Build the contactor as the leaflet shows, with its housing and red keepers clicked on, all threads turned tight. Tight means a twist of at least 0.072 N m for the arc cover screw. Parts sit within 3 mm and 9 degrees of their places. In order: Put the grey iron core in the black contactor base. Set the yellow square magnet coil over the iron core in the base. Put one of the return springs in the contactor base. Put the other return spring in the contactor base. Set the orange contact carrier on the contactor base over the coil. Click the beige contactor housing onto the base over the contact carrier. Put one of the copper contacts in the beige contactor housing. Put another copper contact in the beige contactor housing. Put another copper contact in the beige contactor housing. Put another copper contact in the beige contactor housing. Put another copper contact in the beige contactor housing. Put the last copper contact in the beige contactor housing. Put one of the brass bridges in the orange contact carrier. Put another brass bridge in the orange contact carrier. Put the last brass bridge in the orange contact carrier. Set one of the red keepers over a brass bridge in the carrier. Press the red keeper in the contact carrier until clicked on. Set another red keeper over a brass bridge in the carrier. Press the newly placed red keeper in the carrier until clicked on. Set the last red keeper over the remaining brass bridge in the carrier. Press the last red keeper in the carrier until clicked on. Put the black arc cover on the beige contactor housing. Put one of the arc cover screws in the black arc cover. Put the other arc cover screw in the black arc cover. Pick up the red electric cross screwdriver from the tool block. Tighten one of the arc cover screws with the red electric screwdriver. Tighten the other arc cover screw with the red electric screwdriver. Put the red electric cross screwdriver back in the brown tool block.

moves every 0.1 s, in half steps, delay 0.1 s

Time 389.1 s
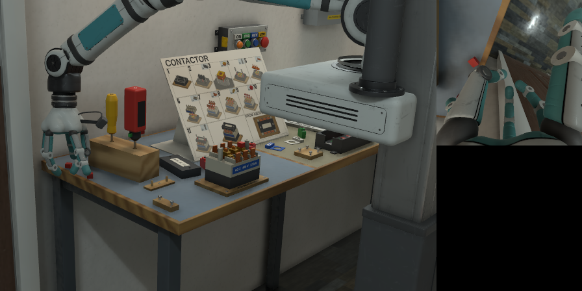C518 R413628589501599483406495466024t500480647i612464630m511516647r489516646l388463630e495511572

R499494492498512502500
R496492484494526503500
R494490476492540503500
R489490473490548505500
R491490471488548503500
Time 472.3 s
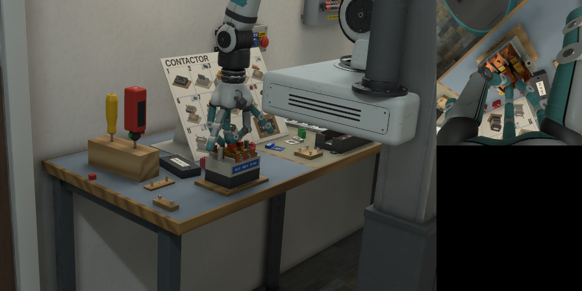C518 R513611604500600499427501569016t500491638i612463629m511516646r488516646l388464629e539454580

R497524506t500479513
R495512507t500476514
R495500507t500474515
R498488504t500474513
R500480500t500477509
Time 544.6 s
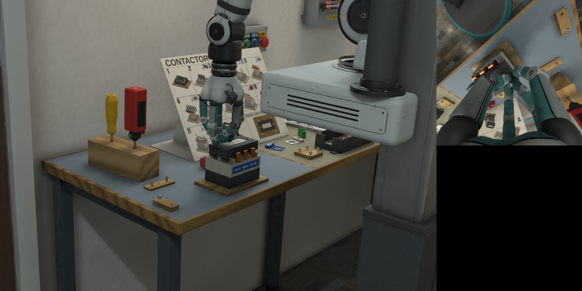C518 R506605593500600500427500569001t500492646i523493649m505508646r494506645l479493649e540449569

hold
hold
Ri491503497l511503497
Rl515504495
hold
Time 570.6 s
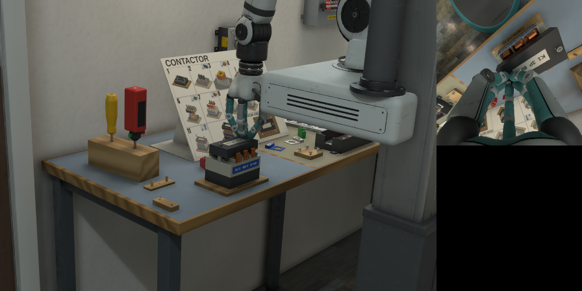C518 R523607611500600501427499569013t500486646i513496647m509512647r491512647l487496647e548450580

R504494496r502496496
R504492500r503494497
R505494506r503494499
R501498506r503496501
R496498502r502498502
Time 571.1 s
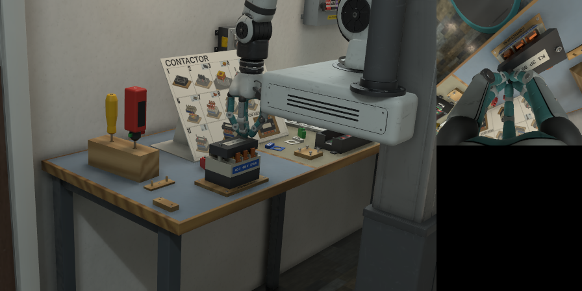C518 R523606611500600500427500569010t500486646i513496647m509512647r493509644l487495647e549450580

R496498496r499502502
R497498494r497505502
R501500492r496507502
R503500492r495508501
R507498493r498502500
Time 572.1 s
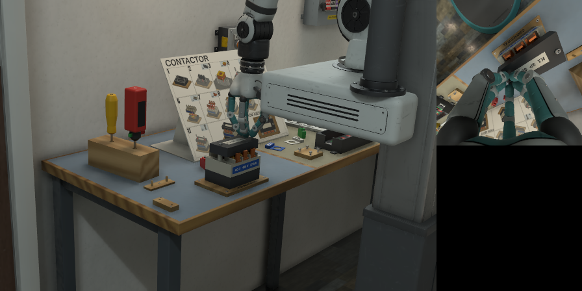C518 R524606610500600501427499569013t500486646i513496647m509512647r491511646l487495647e549449579

R501502506r505493498
R496500504r504497499
R496500500m499500500r503503499
R497500494r502509500
R501500492r500513500
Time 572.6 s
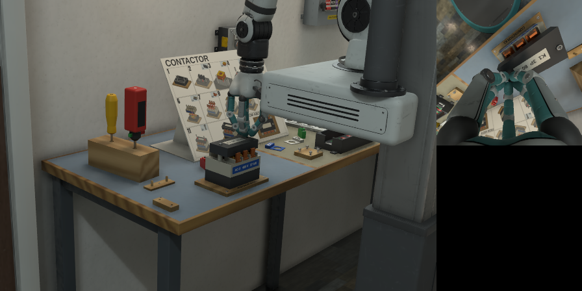C518 R523606612500600500427499569009t500486646i513496647m509512647r494507645l486494647e549449580

R501502494r498514501
Rr496506502
Rr497497502
Rr499493501
hold
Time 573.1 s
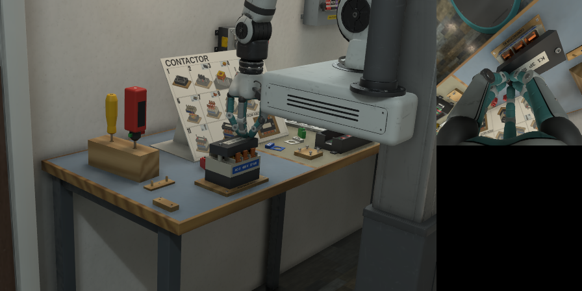C518 R523606611500600500427500569016t500486646i513496647m508512647r491517647l487495647e548450580

Rr501496499
Rr500497500
Rr499497500
Rm501501500
Rr498500501
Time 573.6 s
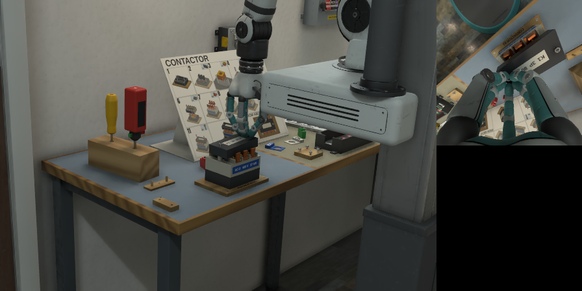C518 R523606611500600500427499569011t500486646i513496647m508511646r492509646l487495647e549449579

Rr498503502
Ri501499499r497505502
Rt500499501r497506502
Rr497507502
Rm499500500r497507502
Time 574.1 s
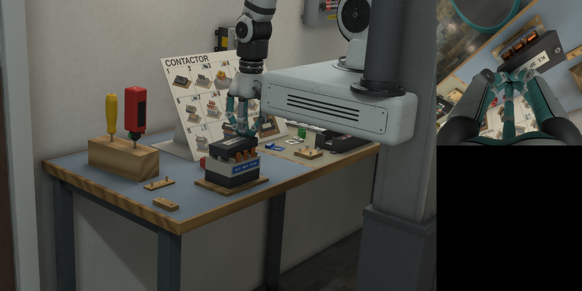C518 R523606611500600500427500569012t500486646i514495646m509512646r492511646l487495647e549449579

R502500500t500498501i500500501r497507503
hold
Rt500499500r501496500
Rr503493498
Rt500501499i498501499r505488496
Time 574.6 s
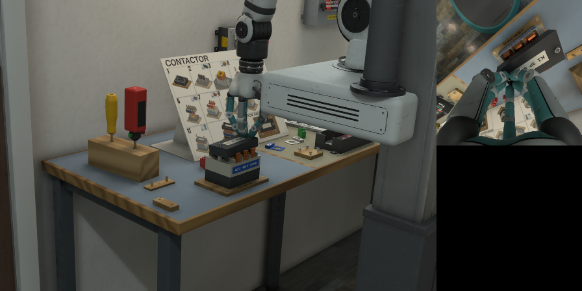C518 R523606611500600500427500569015t500485647i514495647m508512646r490514648l487495647e549449579

Rr503493497
Ri497502499r500500499
Ri497502499r498503501
Ri497502499r498504501
hold
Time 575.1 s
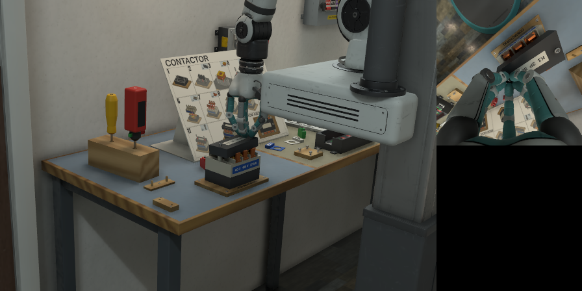C518 R523606611500600500427500569011t500486646i513496647m508512646r492509646l487495647e548449580

Ri497501499l500501499
Ri498500499
Rt500500501i499499499
Ri499498499
Ri500498499
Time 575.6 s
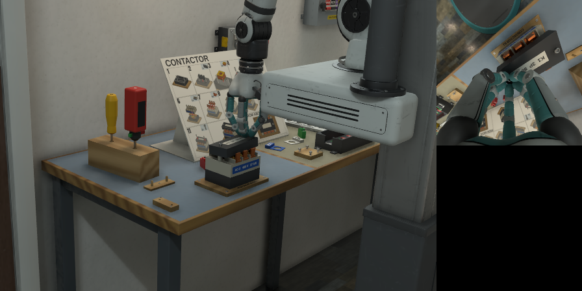C518 R523606611500600500427500569013t500486647i513496646m508512646r492511646l487496646e549449579

R498500502l500499501
R494500503t500500499i501500500
R494500499i501501500
R499500494t500501498i501503501
R507500491t500500499i500502501
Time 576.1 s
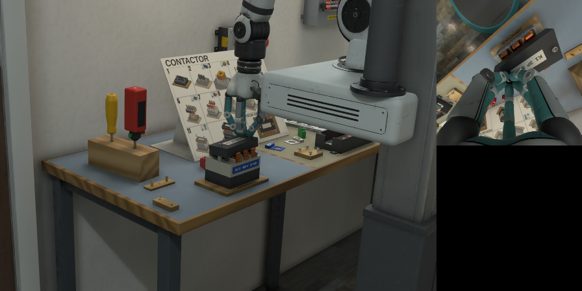C518 R522606611500600500427500569013t500486646i514495646m508512646r492511646l486495647e548450580

R511498491t500500501i499500501
R512498497i499499500
R512498501
R511498505
R507498507
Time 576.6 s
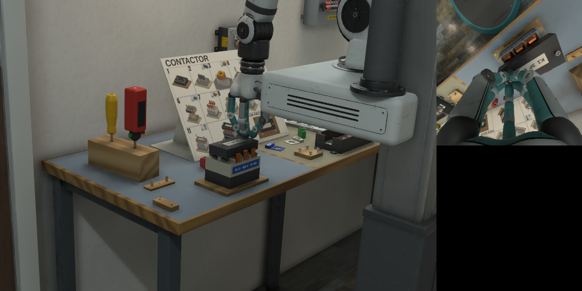C518 R524606610500600500427500569013t500486647i514495647m508512646r492511646l486495647e549449579

R503500510i499500499
R499500510i499501499
R495500509
R492498503
R494498497
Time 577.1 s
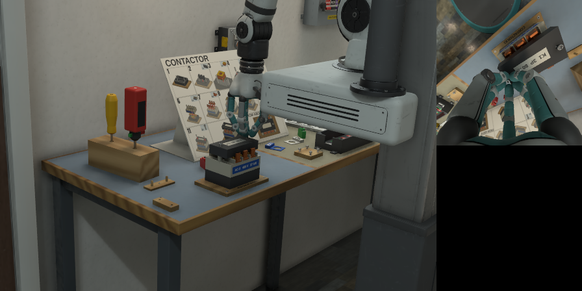C518 R523606612500600500427500569013t500486647i513496646m508512646r492511646l486495647e549450580

R495498494
R503498494
R509498493
hold
hold
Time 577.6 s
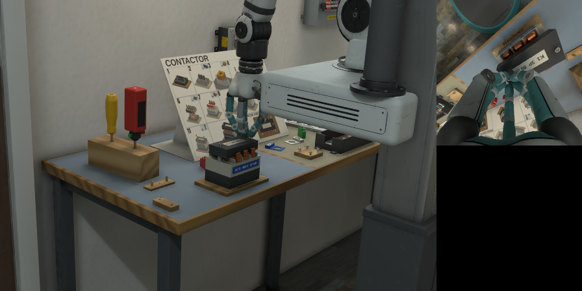C518 R523606611500600500427500569013t500486647i513496646m508512646r492511646l487495647e548450580

hold
R502488500
R502478500
R502468504
R503466510
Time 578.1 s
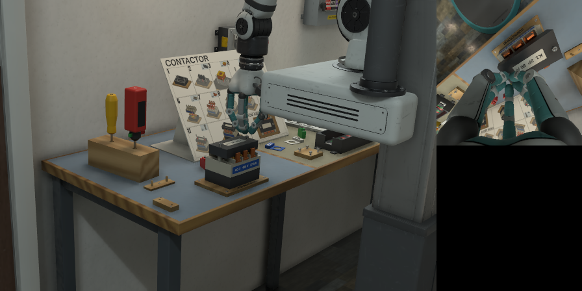C518 R523603611500600500427500569013t500486647i513496646m508512646r492511646l487495647e550448578

R503478508
hold
hold
hold
hold
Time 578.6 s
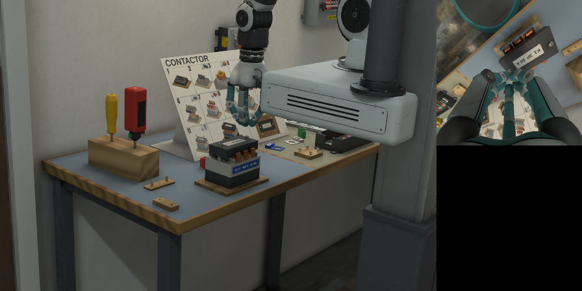C518 R523599612500600500427500569013t500486647i513496646m508512646r492511646l487495647e553446575

hold
R502500500
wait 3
Rt500498499i555482507m501501500r499501500l445483506
Ri598468484l402469484
R502494498t500498500i587471479l413472478
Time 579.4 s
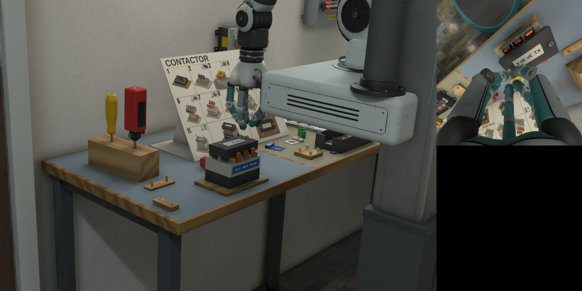C518 R523599612500600500427500569014t500485646i541487655m508512646r491512646l458486655e552446575

R502488498i545485480l455485479
R502486500r500501500l487495490
Ri508498494l493497494
Rl494498495
hold
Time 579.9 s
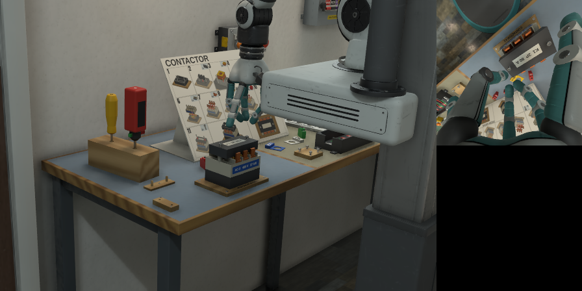C518 R523597612500600500427500569016t500483647i610464632m509513646r491513646l389464631e554445574

Ri502499498
R504492500
R504480500
hold
R502506500
R502518500
